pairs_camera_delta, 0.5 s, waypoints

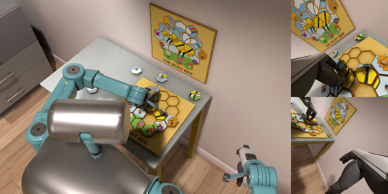R 339 253 928, 5 59 80, 24 -79 57, 96, tips 15 -12 123, 21 106 124, 4 106 125. L 26 30 1264, 6 59 80, -34 77 -54, 0, tips 16 -37 124, 16 -59 125, 7 -45 63. Base. Camera 1104, -5 -60 -80

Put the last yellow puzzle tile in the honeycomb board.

R: position x=+0 y=+0 z=+0 rotation rx=-0.3 ry=+0.0 rz=-0.2 | L: position x=-1 y=+16 z=+18 rotation rx=-0.2 ry=+0.8 rz=+1.7 thumb thumb_x=+1 thumb_y=-9 thumb_z=-3 index index_x=+2 index_y=+9 index_z=-3 middle middle_x=+0 middle_y=+1 middle_z=+1 | base forward=+0 left=+1 turn_left=+0.0
